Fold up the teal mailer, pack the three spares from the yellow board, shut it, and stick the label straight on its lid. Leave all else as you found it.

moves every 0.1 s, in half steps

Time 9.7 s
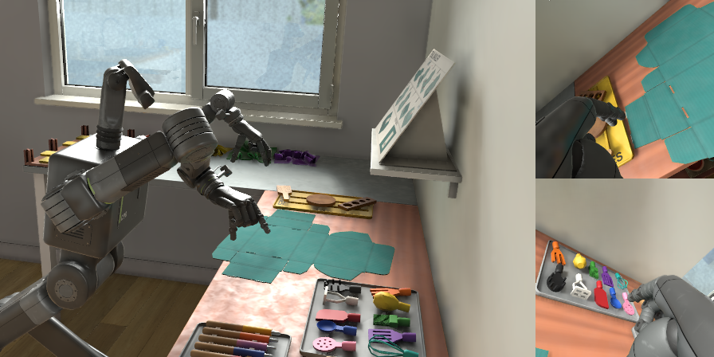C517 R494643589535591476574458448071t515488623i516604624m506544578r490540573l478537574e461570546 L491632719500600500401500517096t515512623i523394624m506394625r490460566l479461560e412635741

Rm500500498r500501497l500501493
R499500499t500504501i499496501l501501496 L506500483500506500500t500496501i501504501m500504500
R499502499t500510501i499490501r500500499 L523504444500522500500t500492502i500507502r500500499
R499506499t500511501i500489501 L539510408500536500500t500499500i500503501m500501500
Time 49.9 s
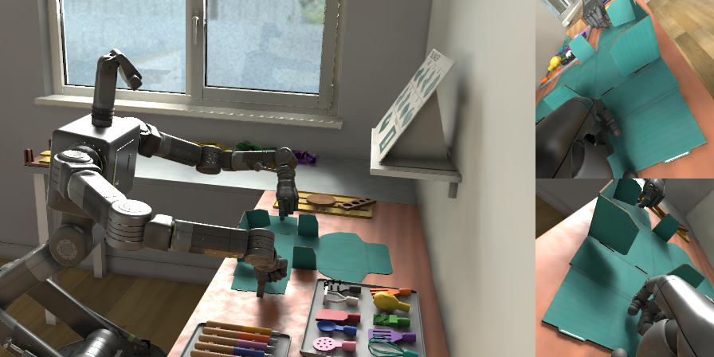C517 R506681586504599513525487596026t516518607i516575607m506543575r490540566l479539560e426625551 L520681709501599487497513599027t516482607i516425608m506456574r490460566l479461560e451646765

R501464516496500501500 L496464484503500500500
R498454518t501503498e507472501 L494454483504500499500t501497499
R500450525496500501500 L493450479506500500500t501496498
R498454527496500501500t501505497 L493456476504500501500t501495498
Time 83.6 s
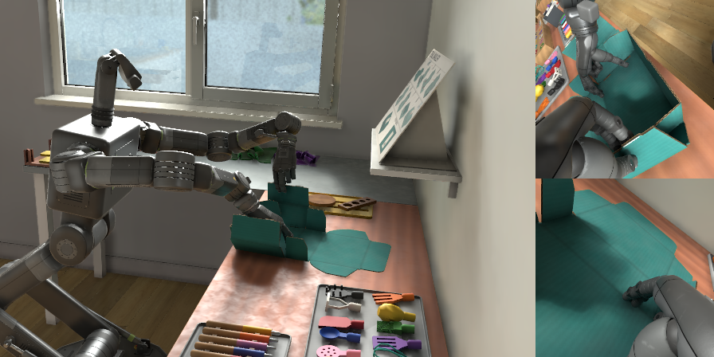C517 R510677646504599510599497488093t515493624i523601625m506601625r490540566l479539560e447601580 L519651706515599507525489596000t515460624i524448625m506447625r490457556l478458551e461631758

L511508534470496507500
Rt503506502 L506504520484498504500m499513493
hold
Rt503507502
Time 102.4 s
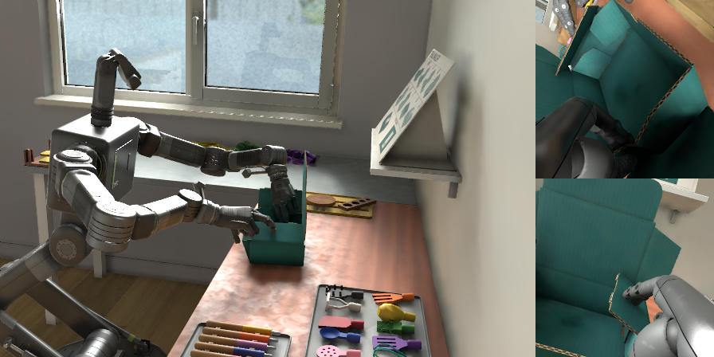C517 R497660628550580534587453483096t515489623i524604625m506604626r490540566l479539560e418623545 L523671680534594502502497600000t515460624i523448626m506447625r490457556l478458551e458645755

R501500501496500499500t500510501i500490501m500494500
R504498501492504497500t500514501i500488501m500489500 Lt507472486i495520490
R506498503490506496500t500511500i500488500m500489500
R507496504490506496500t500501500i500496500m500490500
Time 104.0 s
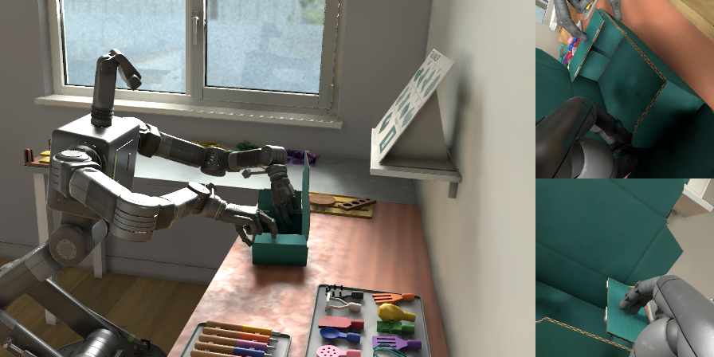C517 R502664626548587505587453484061t516511625i523585626m506589625r490541561l479540555e429621553 L523671680534594502502497600000t515460624i524448626m506447625r490457556l478458551e458645755

R504514493493506510500i500498500l500501498
R501510496t499504500r500501498
R501510496499500504500t499502500r500500499l500500499
Rt499501499m499497500r500500501l500499501
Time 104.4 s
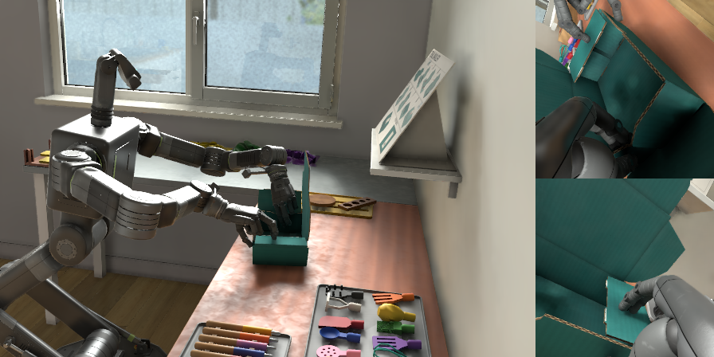C517 R502664626546589502588455484060t516512625i523584626m507589625r490542559l478541554e431620555 L523671680534594502502497600000t515460624i524448626m506447625r490457556l478458551e458645755

Rt499500500i500501500l501499502
Rr500499503l501499502 Lt504482493i496512495m500505498
R501510496t499500500l501500502 L499508501t501497499i499502499m500501500
Rr500499502l500500502 L499506501t500501500i500499500m500499500
R501512496r500500502 L499502501t500502500i501499500m500498500
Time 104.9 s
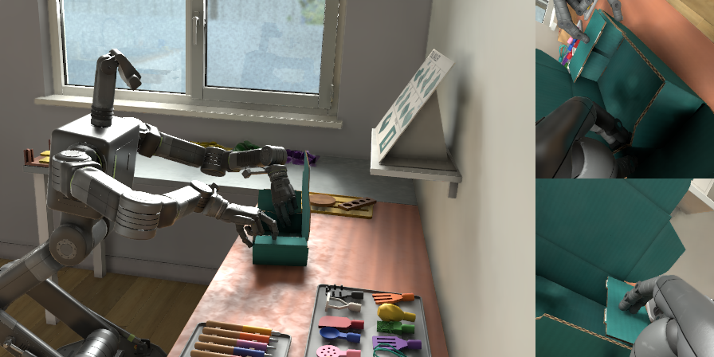C517 R502664626546589502588455484061t516510624i523584626m507589624r490540562l479540556e431620555 L523671680534594502502497600000t515461624i524447626m506446625r490457556l478458551e458645755

Rm499498501 L499498501t500502500i500498500m500498500
Rl500500501 L499496501t501502500i500498500m500498500
Rr500500501 L499482501t500507500i500488500m500493500r500502502l500501502
R500512497t499501500 L500454500t500512501i500483500m500488500r500501503l500501503
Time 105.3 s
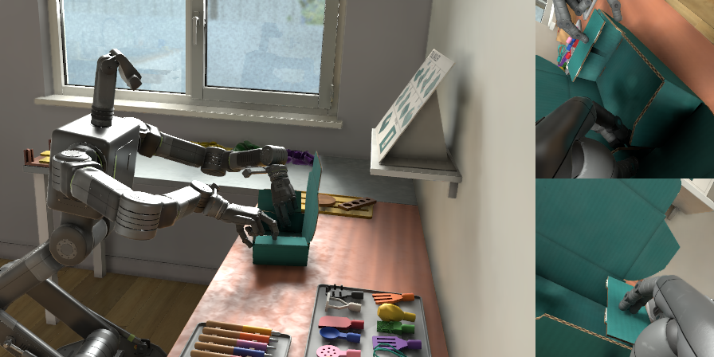C517 R502664625547588502588454484062t516510624i523584626m507589624r490541564l478540558e431620555 L523671680533594502502497600006t515464624i524443626m506443625r490457556l478458551e458645755

L500428500t500517500i499483499m500484500r500502507l501502506
L497418503497500500500t500519500i499485499m500482500l500501504
L493416516489500506500t500516500i499487499m500484500
L486416542472502514500t500510500i500491500r500500502l500500502
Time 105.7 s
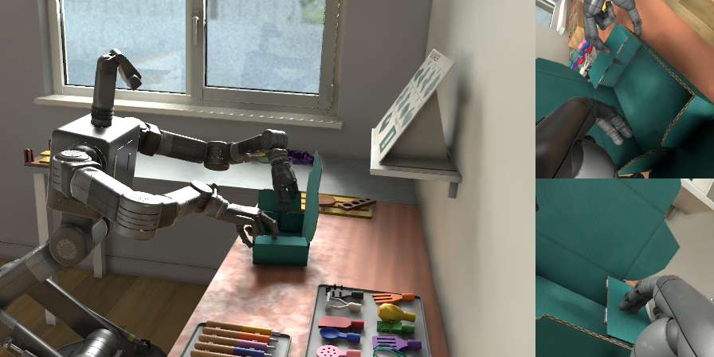C517 R502664625547588502587454484062t515510624i523584626m507589624r490541564l478540558e431620555 L522656681532595500502500600047t515484624i524422625m506423625r490460562l478460556e460639755

R500512497 L481422566453502521500r500500502e473498558
L478432583443502525500
L478454595440502522500r500500502l501500501
Rl501499501 L485490602442504518500r500500502
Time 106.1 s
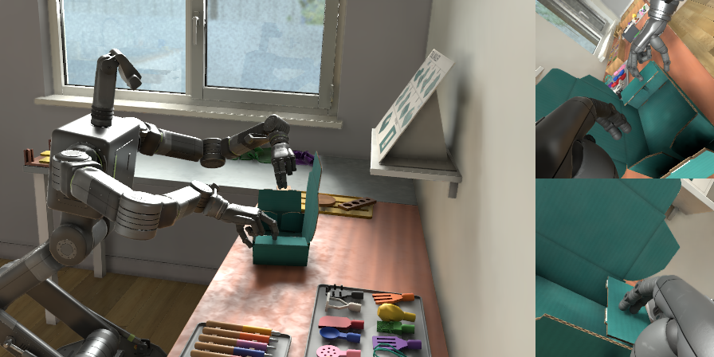C517 R502664625547588502587454484062t515510624i523584626m507589624r490541564l478540558e431620555 L517643695518592467501534594056t515489624i524418626m506418625r490460564l478460558e453641767

L492530600446502511500l500500501
L498564586455502505500l500501501
L498582561467500501500
L500590525482500501500
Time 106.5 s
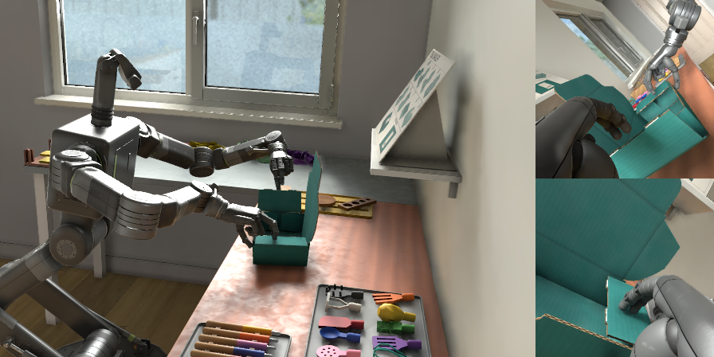C517 R502664626547588502587454484062t515510624i523584626m506589624r490540565l479539559e431620555 L516652711514578439501561579056t515489624i524418626m506418625r490460566l478461559e442652773

L499580501492500500500
L499548493
L500518494
L500500497
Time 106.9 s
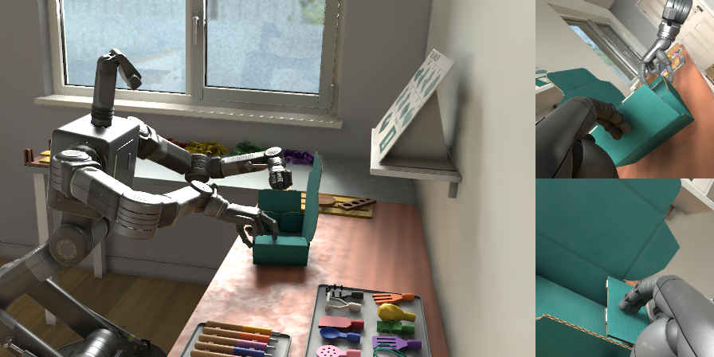C517 R502664626547588502587454484062t515510624i523584626m506589624r490540565l479539559e431620555 L516662711514575436501565576056t515489624i524418626m506418625r490460566l479461559e439658771

hold
hold
hold
hold
L499496496
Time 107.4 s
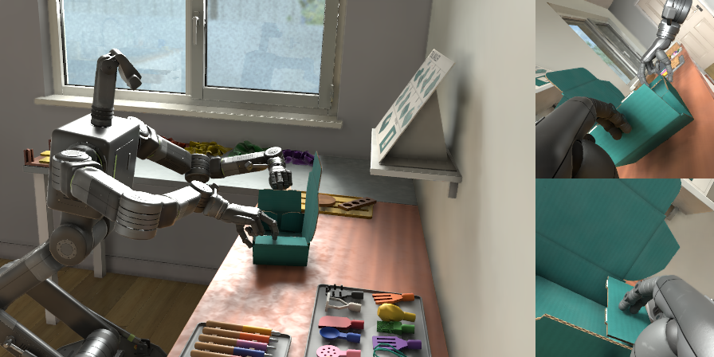C517 R502664626547588502587454484062t515510624i523584626m506589624r490540565l479539559e431620555 L516662711514576436501564577056t515489624i524418626m506418625r490460566l479461559e440658771

hold
hold
hold
L500504483493500501500
L500506466486500503500
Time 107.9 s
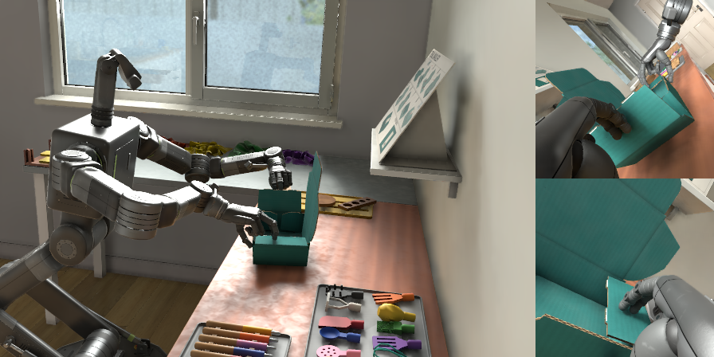C517 R502664626547588502587454484062t515510624i523584626m506589624r490540565l479539559e431620555 L516662710514575435500565576056t515489624i524418626m506418625r490460566l479461559e440658771

L500508452477500503500e500528475
L500504449472500500500e499530470
L499502448473500498500
L499498448477500500500
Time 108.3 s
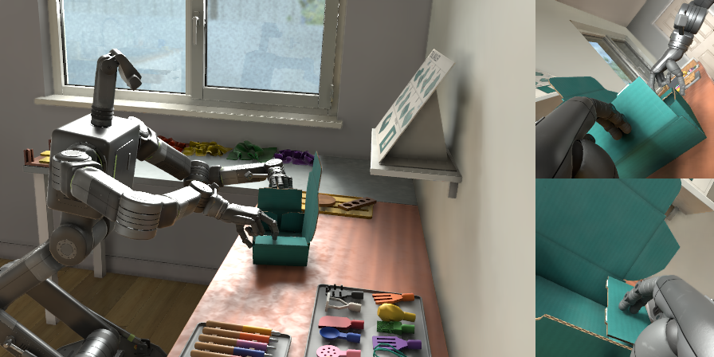C517 R502664626547588502587454484062t515510624i523584626m506589624r490540565l479539559e431620555 L516663701513563424500577564056t515489624i524418626m506418625r490460566l479461559e439664765

L499496445486500500500
L499496445
L497500443503500500500
L499504448508500500500
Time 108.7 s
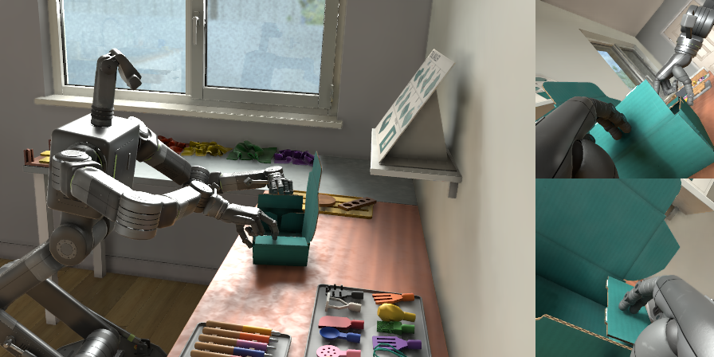C517 R502664626547588502587454484062t515510624i523584626m506589624r490540565l479539559e431620555 L516662690513558420500581559057t515489624i524417626m506418625r490460566l479461559e440667760

L499506465
Li500502499
hold
Li500503500
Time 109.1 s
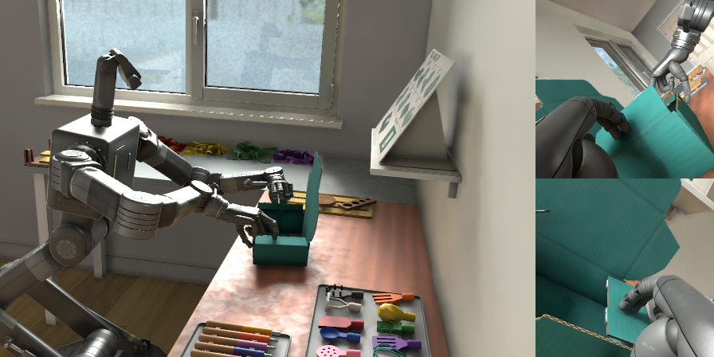C517 R502664625547588502587454484062t515510624i523584626m506589624r490540565l479539559e431620555 L516663686513561422500579561057t515489624i524416625m506418625r490460566l479461559e441667758

Li500504500
L500498492503500500500t500495500i500506500m500505500
L499496482506500500500
L500494469510500499500t500495500i500506500m500505500
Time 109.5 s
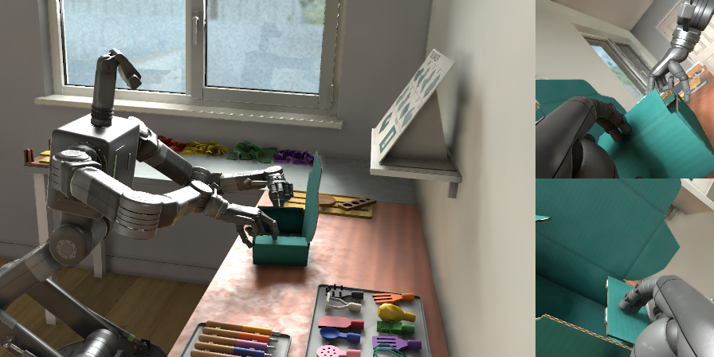C517 R502664626547588502587454484062t515510624i523584626m506589624r490540565l479539559e431620555 L516663684513562423500578563049t515485624i524421625m506422625r490460566l479461559e441667758

L499496459514500500500t500496500i500505500m500504500
L499496462514500500500t500494500r500500499
L499498476r500500498l500500499
Ll500499498
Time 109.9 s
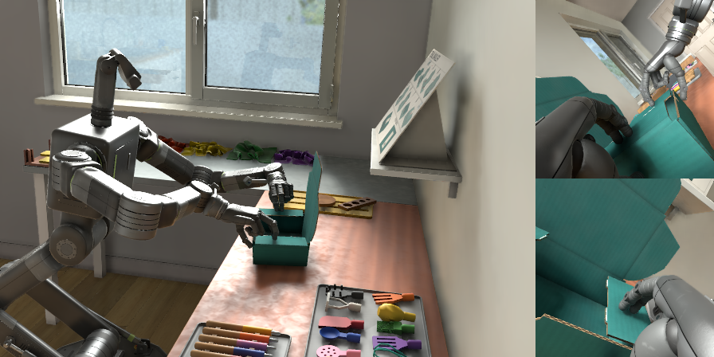C517 R502664625547588502587454484062t515510624i523584626m507589624r490540565l479539559e431620555 L516662679513567427500573568041t515481624i524424625m506424625r490460565l478461559e444665757

Lt500494499i500503500m500504499r500500497
Ll501499498
L500502497501500499500i500503500m500505499r500500497l501500498
L500504497508500500500t500494499i500503500m500504500
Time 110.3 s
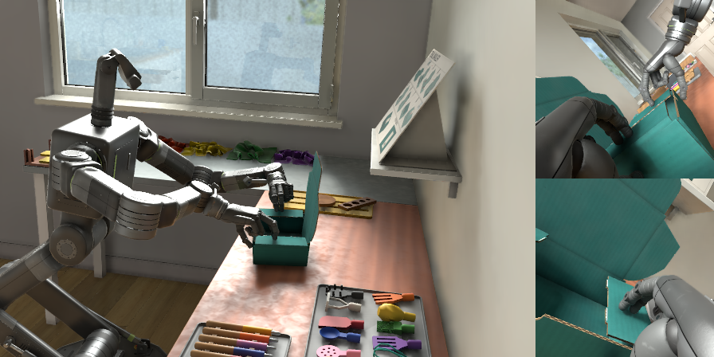C517 R502664625547588502587454484062t515510624i523584626m506589624r490540565l479539559e431620555 L516663679514568428500573568039t515479624i524425625m506426625r490460562l479460556e444665757

L500508494517500500500
L500512494521500499500i500503500e513478513
L499514493521500499500i499504500m500504500r499499500
L500516494518500502500t501497500
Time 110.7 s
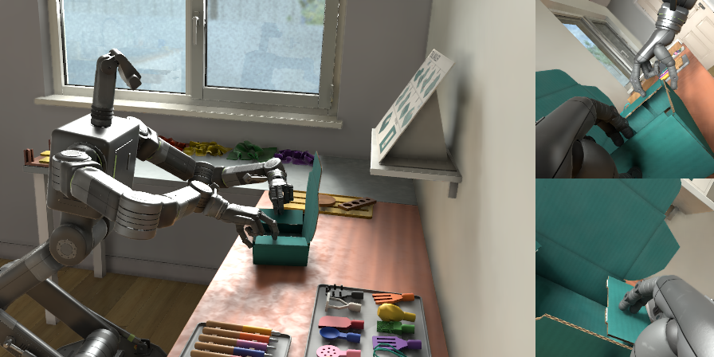C517 R502664626547588502587454484062t515510624i523584626m506590624r490540565l479539559e431620555 L516664679514577437500563577032t515475623i523427625m506428625r490459561l479460556e445662759

L500518494516500502500
L500520494513500501500
L499520496511500500500
L500520497511500500500t501497500i500503499m500503499
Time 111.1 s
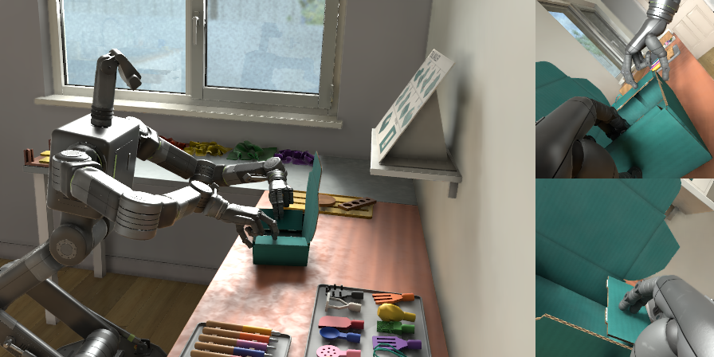C517 R502664625547588502587454484062t515510624i523584626m506590624r490540565l479539559e431620555 L516667679514581444500557582031t515475623i523429625m506429625r490459561l479460556e447660759

L499518499510500499500
L500518500508502500500t501496500i500504500m500504499
L500518500507502501500t501495500i500503500m500504500
L499514499507500501500t500494499i500504499m500505499r500500499l500500499
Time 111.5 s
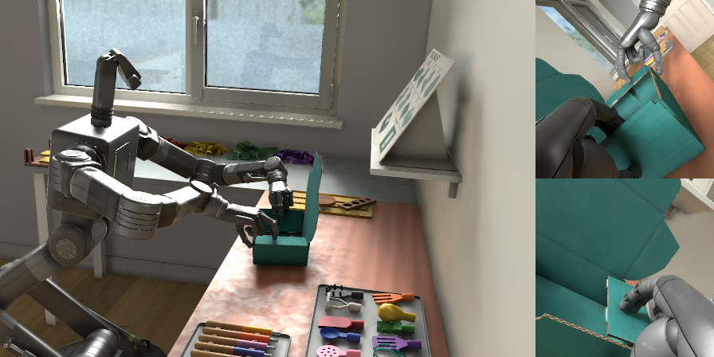C517 R502664625547588502587454484062t515510624i523584626m507590624r490540565l479539559e431620555 L516669679514584448501553585025t516472624i523431625m506432625r490459561l479460556e447659759

Lt500493499i500505499m500506499
L500514497t500492498i500506499m500506499r500500498
Lt501490498m500506499l500499499
Lt501489497i500505499r500500498l500499498
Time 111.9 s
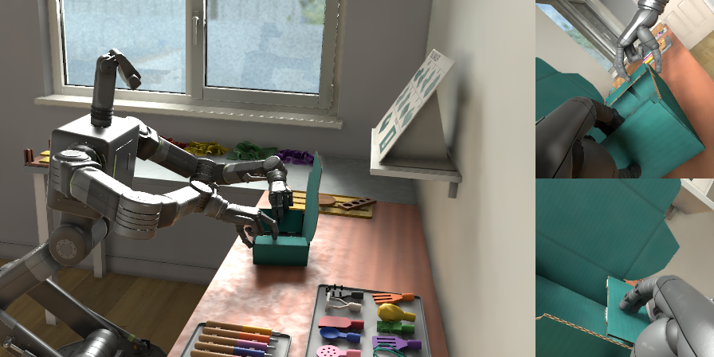C517 R502664625547588502587454484062t515510624i523584626m507590624r490540565l479539559e431621555 L516669679515585449501552586021t515471624i523435624m507435624r490458560l478460554e447659760

Lt501487497m499506498
L500524500503500503500t501486496i499506499m499507498r500500498
L500532500506500503500t501485496r500500498
L500538500511500503500t501484495i499507498m500508497l501499499
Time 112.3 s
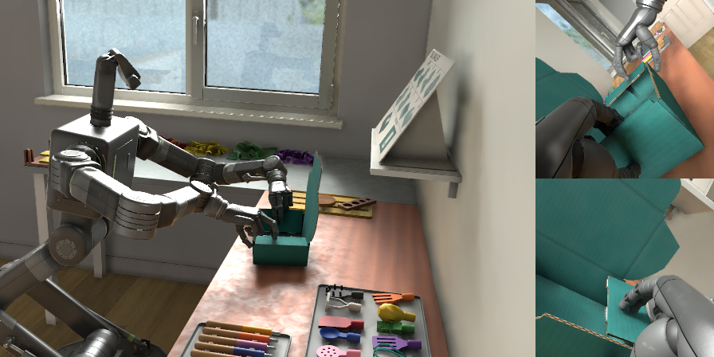C517 R502664625547588502587454484062t515510624i523584626m507590625r490540565l479539559e431620555 L516669679515585450501551586019t516470623i523435625m506435624r490457559l478459553e447659760

Rt500496500i500503500m500498501 L499544499516500504500
L499546496525500506500t501482494i499508498m500509497r500500498l500499499
Rt500495500i500503500r500500502l500500501 L499548493532500507500
Rm499496501 L499550493537500509500
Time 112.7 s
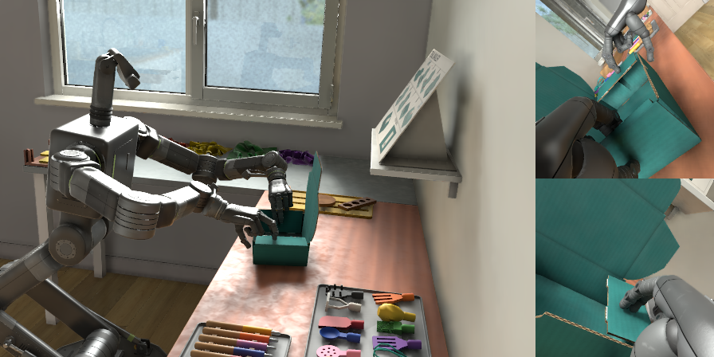C517 R502664625547588502588454484067t515507624i523587626m507591625r490540565l479539559e431621555 L516670679517591462501539592013t516467623i523440624m506439623r490455558l478458552e450655760

Rr500500501 L499550490537500509500t501483495i499505499m499506498l500500499
Rm499495501 L499546490537500509500i500503499m500504499
L499546490534500509500t501484495m500504499r500501499
Rm500493501 L497548491524500510500t501484494i500503499m500505499r500501499
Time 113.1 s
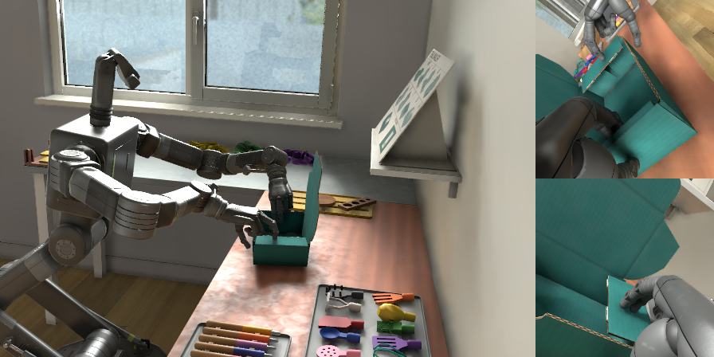C517 R502664625547588502587454484069t515505624i523588626m506591625r490540566l479539560e431621555 L517670679518597482500518598006t517465623i523443623m506443622r490456555l478458551e455649757

Rm500493500
Rm500493500 L496546496
Rm499492500 Lt500483494
Rt500499500i500502500m499493501
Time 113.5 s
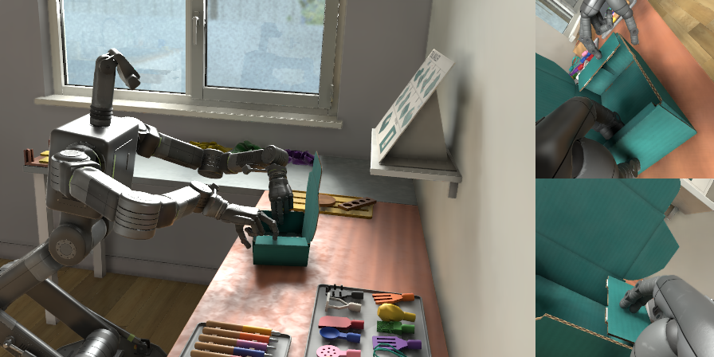C517 R502664625547588502587454484069t515505624i523588626m506591625r490540566l479539560e431621555 L517671679517598486500514599006t517465623i523444622m506444623r490457554l478458551e456648756

R504506496501496513500t500498500m499494501
R506496492500488523500e492466491
R510486487500480534500i500501500
R513478485498472538500m500495500
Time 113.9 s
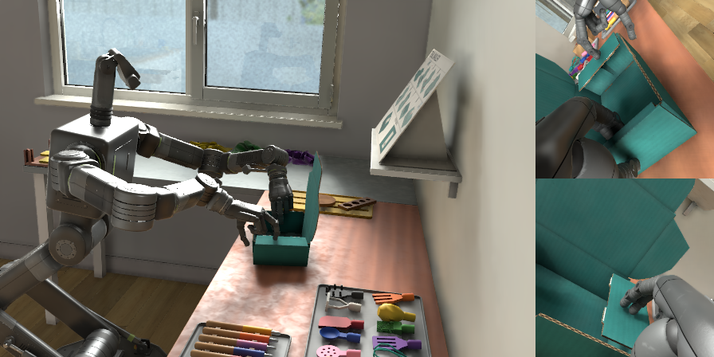C517 R502662624533594504594467492070t515503624i523590626m506588626r490540566l479539560e429615553 L517671679517598486500514599006t517465623i523444622m506444623r490457554l478458551e456648756

R513476482497462537500m500497500
R513480479493450530500
R513484479490442521500m500501500
R514490480489438517500m500502500
